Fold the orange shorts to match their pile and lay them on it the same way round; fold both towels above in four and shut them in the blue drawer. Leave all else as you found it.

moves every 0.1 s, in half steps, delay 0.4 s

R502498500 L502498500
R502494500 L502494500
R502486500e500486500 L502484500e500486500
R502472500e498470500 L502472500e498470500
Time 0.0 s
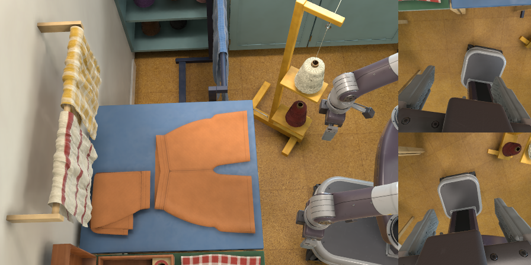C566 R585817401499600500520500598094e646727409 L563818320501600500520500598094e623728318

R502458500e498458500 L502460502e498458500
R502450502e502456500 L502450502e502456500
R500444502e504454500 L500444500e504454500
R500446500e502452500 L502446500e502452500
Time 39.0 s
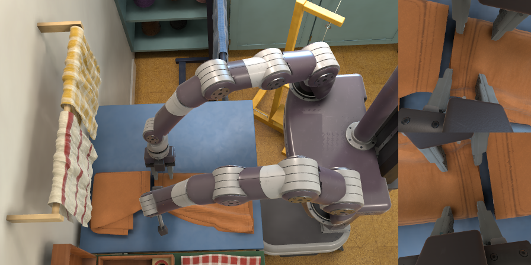C566 R451852370501595469400500497041e498749403 L452853352499595531600500503040e507756333

L502504500
hold
R502502502
hold
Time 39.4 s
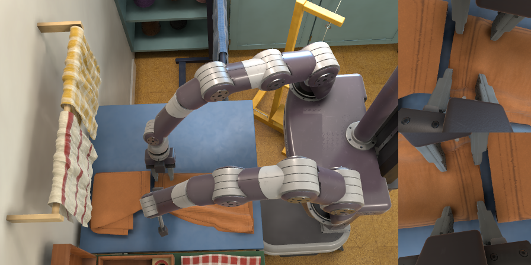C566 R451855370501595469400500497041e498751403 L452855351499595531600500503040e507757332

R502502502500500500495 L502504500500500500495
R502504502
R502504500500500500495 L504506500500500500495
hold
R502504502500500498495 L504506500500500498495
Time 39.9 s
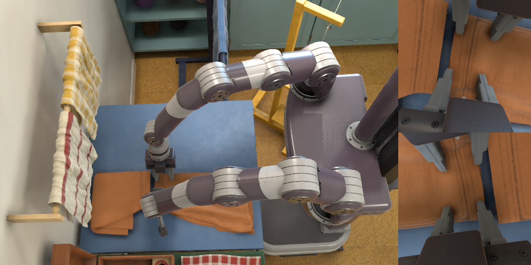C566 R451855370500595469400499497041e497751403 L452855351499595531600500503040e507758332

hold
R502504502500500500495 L504506502500498500495
hold
R504504502500500500495 L504506502498500500495
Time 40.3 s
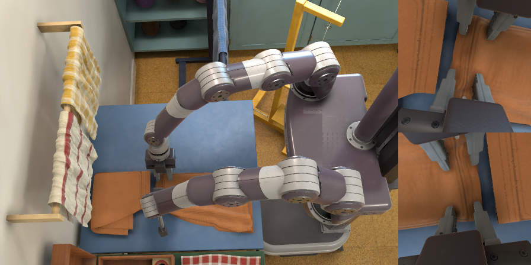C566 R451855370500595469400499497031e497752403 L452855351498595531600501503031e507758332

hold
R502504502500500500495 L504506500500500498495
hold
R504504502502500498496 L504506500500500500495
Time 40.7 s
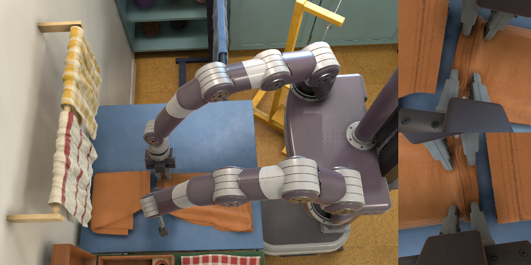C566 R451855370500595469400499497022e497752403 L452855351498595531600501504022e507758332

hold
R504506502500500500497 L502506500500500500497
hold
R504506502502500498497 L502508500500500500497
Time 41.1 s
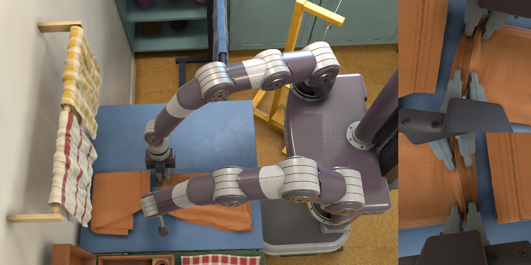C566 R451855370500595469400499497014e497752403 L452855351499595531600500503014e507758332

R504506502502500498497
R504506504500500498497
hold
hold
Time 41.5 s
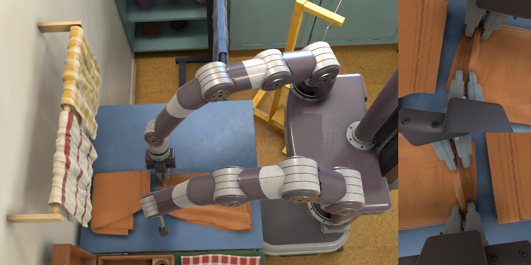C566 R451855370500595468400499497011e497751403 L452855351498595531600501503009e507758332

L502500500
L500494500
L498490500
R504506502502500500500 L498486498498500500504
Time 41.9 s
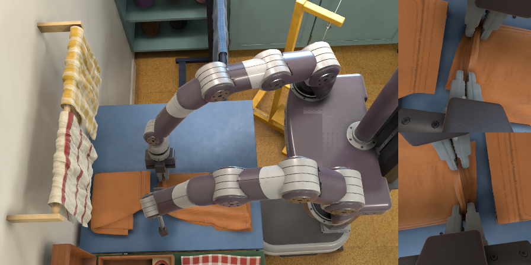C566 R451855370500595468400499497011e497752403 L452855351498595531600501503006e507758332

L498490498
L500494500
R504506504
hold
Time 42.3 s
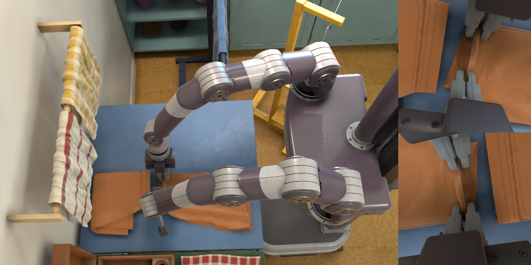C566 R451855370501595468400499497011e497752403 L452854352499595531600500503006e507757332

hold
hold
L496494500500500498540
L492490501500500496500
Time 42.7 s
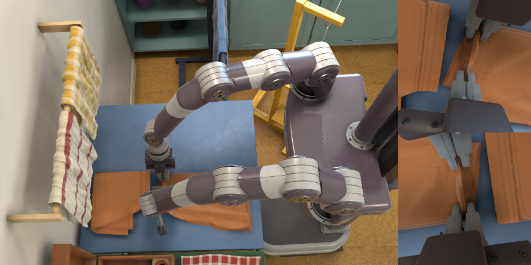C566 R451855370500595468400499497011e497751403 L451853352499595531600500503005e507756333

L492492501500500496500
Re498508500 L496498502500500496500e486504501
L496502504500500496500e484506501
L498508504502500496500e488514501
L500512502e492514499
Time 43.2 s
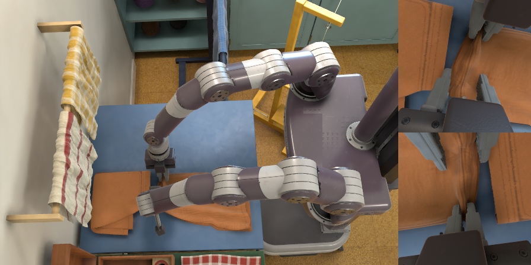C566 R451855370500595468400499497010e497751403 L450852351501595531600498503045e506757333

Re500506498 L500512502e492508501
L500510502
L502510502
L502508500
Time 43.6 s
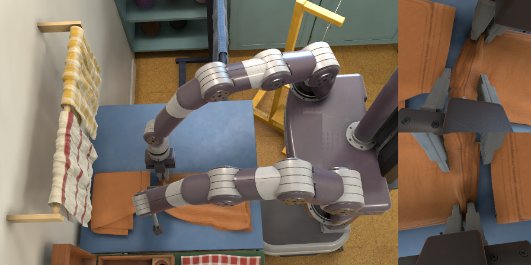C566 R451855370500595468400499497010e497751403 L449853352504595531600495503045e504758333

L502506500
L502506502
hold
hold
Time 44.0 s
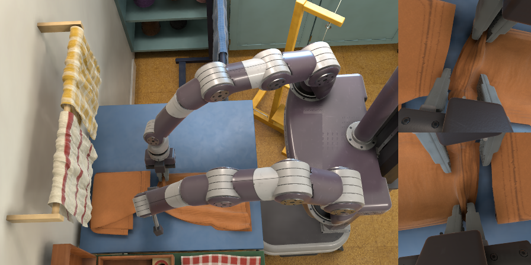C566 R451855370500595469400499497010e497751403 L449855352503595531600495503045e503759333

L506504501500500500495
L508504501
L510504501498500502495
L512504501
L512506501500500502495
